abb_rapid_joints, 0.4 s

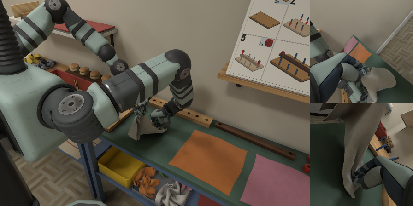R joints 108 21 8 86 -25 -30 -95, 488 -173 13, 1 0 -100, 1 100 0, 6, tips 12 21 104, 18 39 105, 3 41 105, -11 38 103. L joints 125 -6 52 102 6 -11 -61, 367 -159 159, -1 0 -100, 0 100 0, 0, tips 14 -39 101, 19 -46 107, 4 -44 104, -11 -38 102. Torso joints 721. Base. Camera -157 -570 694, 69 44 -58, 55 -84 2
T_ROB_R: MoveAbsJ [108.3,21.2,7.6,86.2,-25.4,-29.6,-95.5], vmax, fine, tool0;
T_ROB_R: g_MoveTo 6.0;
T_ROB_R: Set_thumb [12.4,21.5,104.3];
T_ROB_R: Set_index [17.8,39.4,104.6];
T_ROB_R: Set_middle [3.0,40.7,105.1];
T_ROB_R: Set_ring [-10.8,38.3,102.7];
T_ROB_L: MoveAbsJ [125.0,-6.4,51.6,102.4,6.2,-10.8,-60.5], vmax, fine, tool0;
T_ROB_L: g_MoveTo 0.0;
T_ROB_L: Set_thumb [13.6,-38.8,100.8];
T_ROB_L: Set_index [18.9,-45.7,106.6];
T_ROB_L: Set_middle [4.0,-43.7,104.2];
T_ROB_L: Set_ring [-10.7,-38.4,102.3];
Set_torso [720.8];
Set_base [0.0,0.0,0.0];

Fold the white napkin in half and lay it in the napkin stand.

T_ROB_R: MoveAbsJ [107.7,21.3,7.8,85.6,-25.4,-29.7,-95.4], vmax, fine, tool0;
T_ROB_R: g_MoveTo 0.0;
T_ROB_R: Set_thumb [15.7,49.4,94.7];
T_ROB_R: Set_index [16.3,26.6,98.2];
T_ROB_R: Set_middle [3.6,34.4,101.5];
T_ROB_R: Set_ring [-10.7,38.8,102.5];
T_ROB_L: Set_thumb [18.2,-65.2,83.6];
T_ROB_L: Set_index [15.2,-18.3,92.2];
T_ROB_L: Set_middle [4.3,-34.7,99.0];
T_ROB_L: Set_ring [-10.6,-38.1,102.2];
